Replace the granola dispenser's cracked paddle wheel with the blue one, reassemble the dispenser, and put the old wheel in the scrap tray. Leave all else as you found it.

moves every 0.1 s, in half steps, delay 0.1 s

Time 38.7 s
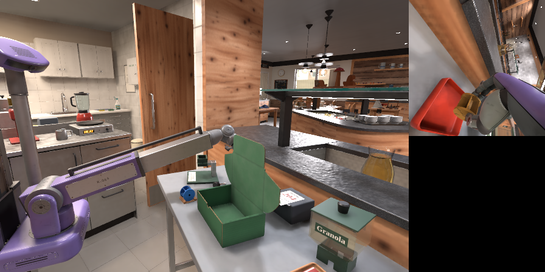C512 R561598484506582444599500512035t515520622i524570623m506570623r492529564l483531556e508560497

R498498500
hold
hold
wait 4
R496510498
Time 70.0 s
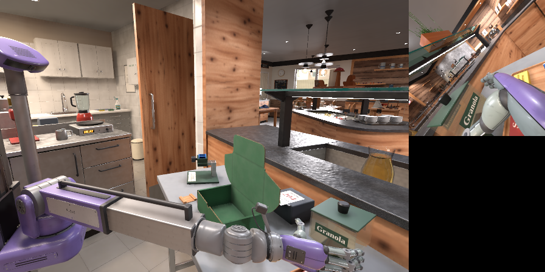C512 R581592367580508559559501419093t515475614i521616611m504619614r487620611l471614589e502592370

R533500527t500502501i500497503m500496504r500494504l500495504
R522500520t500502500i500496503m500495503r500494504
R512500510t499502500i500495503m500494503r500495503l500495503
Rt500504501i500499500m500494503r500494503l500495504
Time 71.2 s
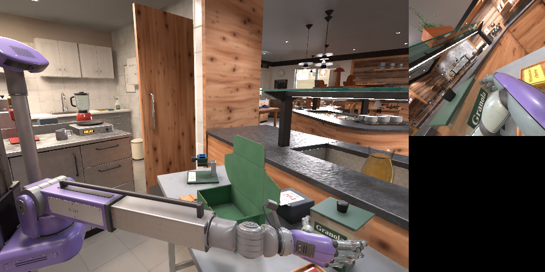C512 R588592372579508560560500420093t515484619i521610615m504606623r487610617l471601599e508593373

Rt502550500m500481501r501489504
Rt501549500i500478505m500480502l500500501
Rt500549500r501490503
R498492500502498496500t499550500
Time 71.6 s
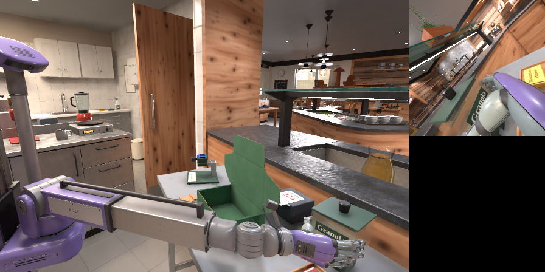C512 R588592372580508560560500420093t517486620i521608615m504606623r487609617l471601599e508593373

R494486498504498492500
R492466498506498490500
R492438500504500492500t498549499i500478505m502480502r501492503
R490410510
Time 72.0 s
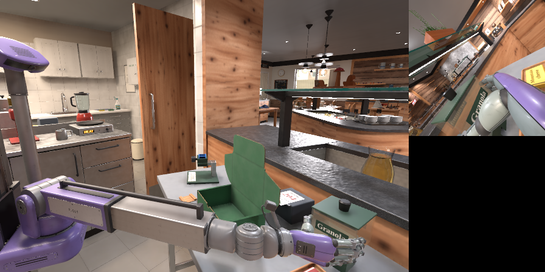C512 R587586372579502561561499421093t516487621i521609615m503606623r487610617l471601599e507590372

R486392524502502498500
R483384538t497547498i500476505m502478502r501489504l500499501
R481384542500504500500
R477386544
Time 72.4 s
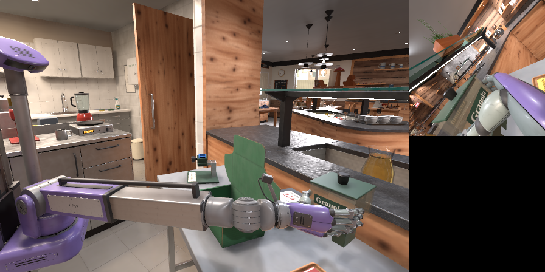C512 R585568377580502560560499420093t516488621i521610615m503607622r487611617l471601599e504571379

R475388546500504498500t496546498m502477502r501487504
R471390553500504498500
R467394557500506500500
R463398561500506500500
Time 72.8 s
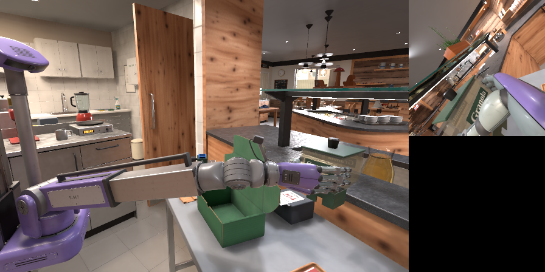C512 R580546386582503557557499418093t516488621i521609615m503607622r487611617l471601599e499553389

R459400567t495545498m502476502r501488504l500498501
R455408569500504498500
R451412573500506498500
R446418577500508498500
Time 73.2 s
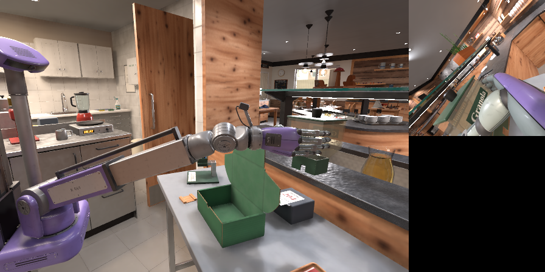C512 R572527400584504554554499416093t515488621i521609615m503607622r487611616l471602598e491537403

R444424579500508500500
R440432583498506500500
R438438587498506498500t495544498i501477505r501487504l500497502
R436446589498508498500
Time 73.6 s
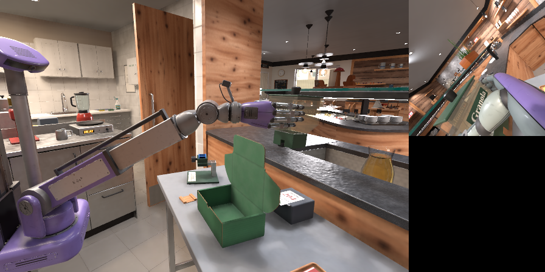C512 R559511418587505549549498413093t515488621i521609615m503608622r487611616l471602598e480525420

R434452593500508500500
R432462593500508500500
R428470597498508498500
R430480597498508498500
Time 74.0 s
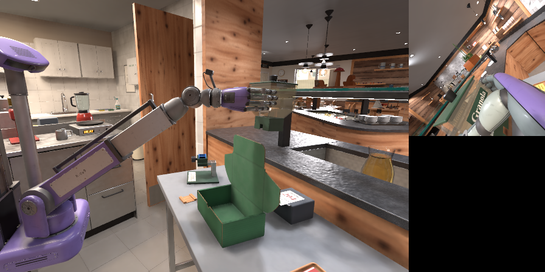C512 R547504435590505543543497410093t514488621i521609615m504608622r488611616l472601599e467519440

R430488599498508500500t496543499i500477505m502475502
R430496599498508500500
R432502599498508500500
R432510601498508500500
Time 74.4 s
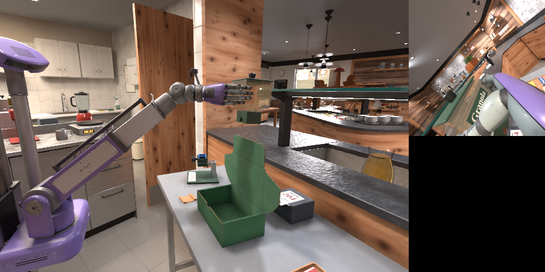C512 R533502454593506537537496407093t514488621i521608615m504608622r488611616l472601599e455519459

R432514603498508502500t497542499l499497502
R434522601498508502500
R438526599498508502500
R440532599498508500500
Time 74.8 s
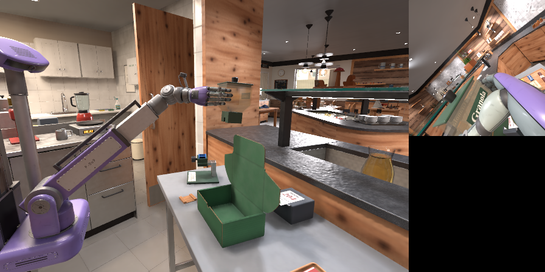C512 R519506474595507530531495405093t514488621i521608615m504607622r488611616l471601599e443523480

R442538599498508500500
R444546597498508502500
R448554595498508502500t498542499i499477505r500486504
R450562591498508502500
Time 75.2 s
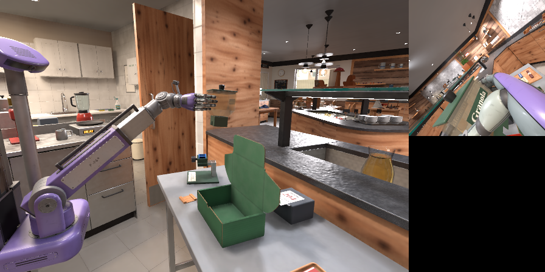C512 R507513494597508523524494403093t514488621i521608615m504607622r488611616l471601599e434530499

R454572587498508502500
R458580581498508502500
R460584579498506502500
R463586575498506502500t498542499r501488504
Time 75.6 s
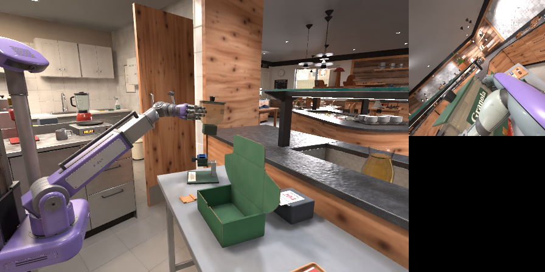C512 R498528511598508517517493402093t515488621i521608615m504607622r487610617l471600599e427543515

R463590573498506502500
R473586563496506504500
R487580546496504504500
R501566528496502506500
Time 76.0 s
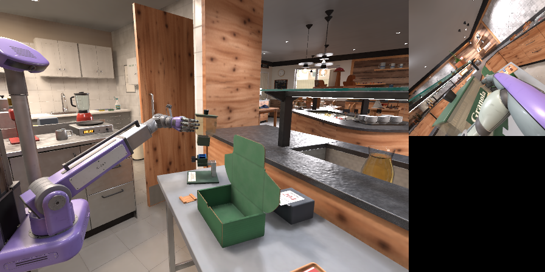C512 R491545525599510512513491401093t515488621i521608615m504607622r487610617l471600599e423557528

R506552516496500506500
R506532508496498504500
hold
hold
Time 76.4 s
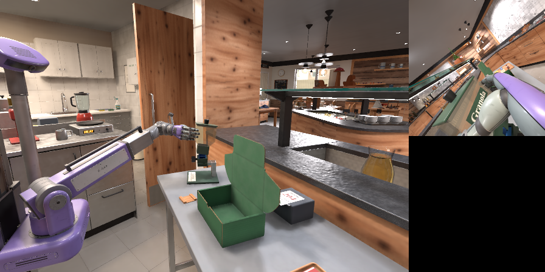C512 R492555529598513512513489402093t515488621i521608615m504607622r487610617l471600599e424563530

hold
hold
hold
hold
Rt497543499r501486504
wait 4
R500498494
hold
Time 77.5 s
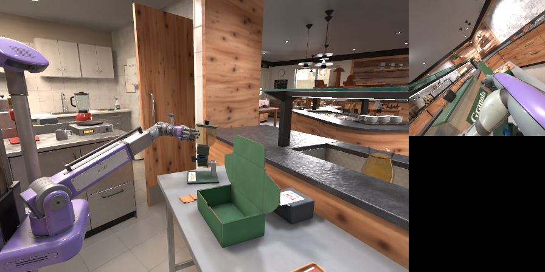C512 R492555528598514512514489402093t515488621i521608615m504607623r487610617l471600599e424562530

hold
hold
R498504496500502496500
R498510494500502494500
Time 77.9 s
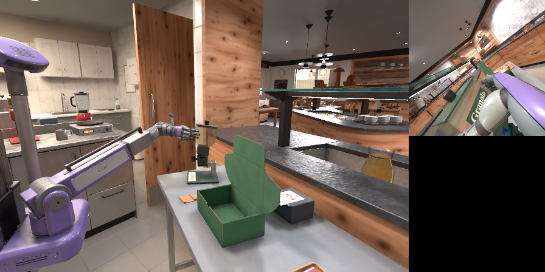C512 R492555528598513512514489402093t515488621i521608615m504607623r487610617l471600599e424563530

R498514496
R498512496
R494508490
R488502482i500478505m503475502r501487504
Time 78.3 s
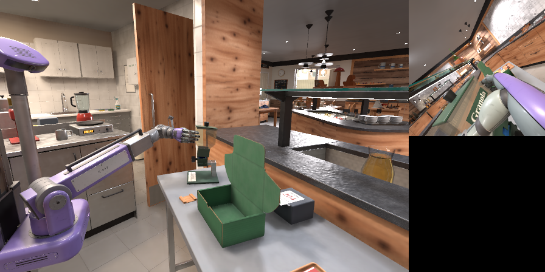C512 R492558528599511511513488401093t515488621i521608615m504607623r487610617l471600599e424566529

R484504480504500494500
R484506482510502490500
R484510482512502486500
R486512482512502488500
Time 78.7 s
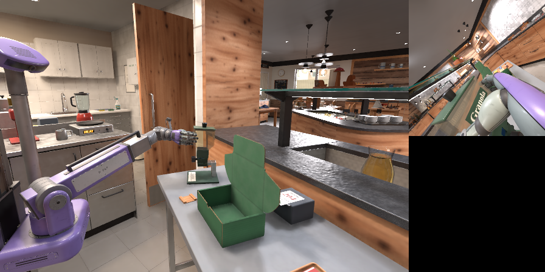C512 R489560525599506511512492401093t518488621i521608615m504607623r487609617l471599600e421569526

R488514486510502490500t494544498i501478505
R494514492506502492500
R498516496
R502518498500500498500t492544498l501500500
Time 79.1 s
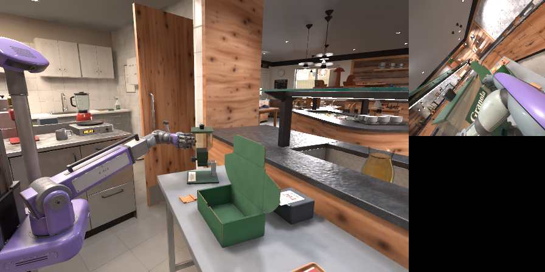C512 R487563523599499511511498401093t518488622i521609615m504607623r487609617l471599600e420574525

R502518500
R502516500
hold
R500502498
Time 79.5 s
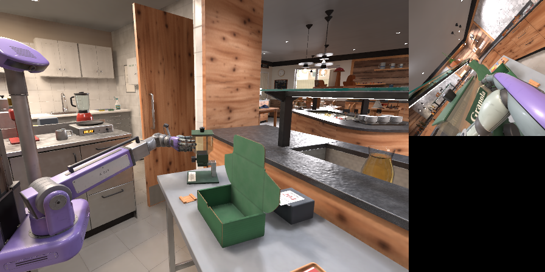C512 R488567523599498511511498401093t517488622i522609615m505607623r488609617l472600599e420576526

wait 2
R502498496t495534501i500484504m501481502r500490503
R502496496t497511502i500495502m501494501r500497501
Rt500499500i500501500m500501500r500501500l500501500
hold
Rt500500499i500500499m500500499r500500499
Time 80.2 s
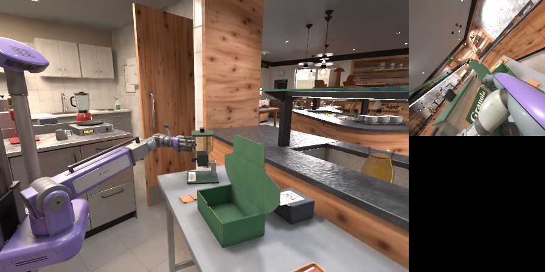C512 R488566523599499511511498401093t517484620i522611615m505609622r488611616l472601599e420576526

R498498498t500502500i500501499m500501499r500501499l500501499
R486498496t500500499i500503498m500503498r500503497l500503498
R470498495t499495496i500508495m500508494r500507495l500509493
R444494491t499490494i500511492m500510493r500510493l500512491
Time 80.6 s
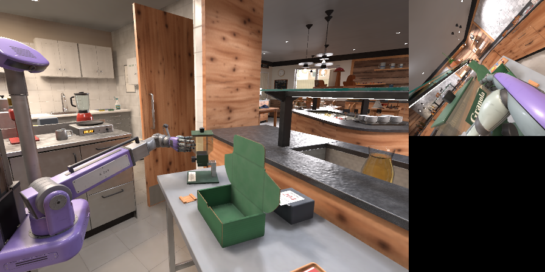C512 R485566523599498511511498401093t517483619i522614612m505613620r488614613l472605596e418576525

R422488490t498488493i500513490m500510492r500512492l499512489
R412480488t499490492i499512490m499510492r500512491
R416478490t500492493m499509492r500509492l498507492
R434480491t500496495r500506495
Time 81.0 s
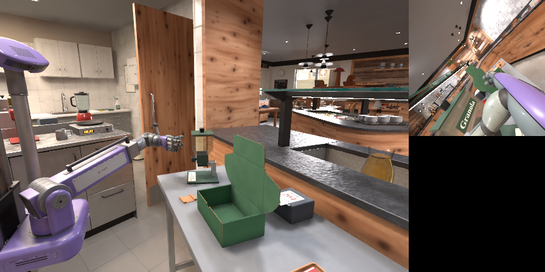C512 R469563521599498511511498401093t515469610i521629600m504626609r488629603l470618585e403574522

R458486493t500497497r500502498l499504495
R480492496i500501499r500499501
Ri501500500
Ri500499501r500498502
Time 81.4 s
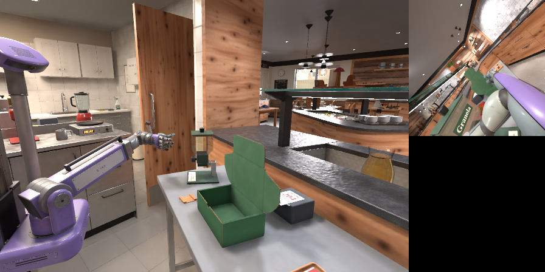C512 R463562521599498511511498401093t515466607i521630599m504629606r488630602l469621580e399573521

Ri500498502
Ri500497503
hold
hold
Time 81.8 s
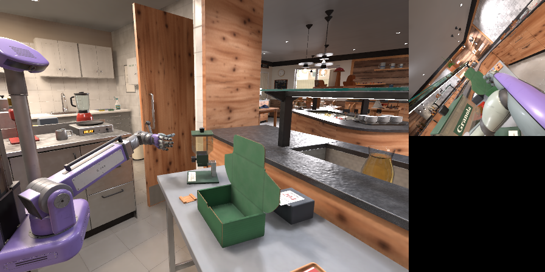C512 R463562521599498511511498401093t515466607i521627602m504629606r488629603l469622580e399573521

R500500498
hold
hold
hold
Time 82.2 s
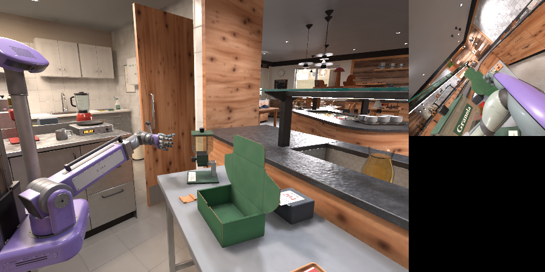C512 R463562521599498511511498401093t515466607i521627602m504629606r488629603l469622580e399573521

hold
hold
hold
hold
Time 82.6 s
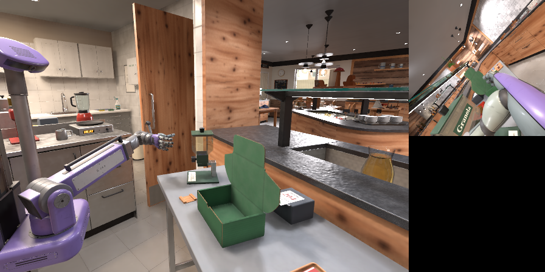C512 R463562521599498511511498401093t515466607i521627602m504629606r488629603l469622580e399573521

done
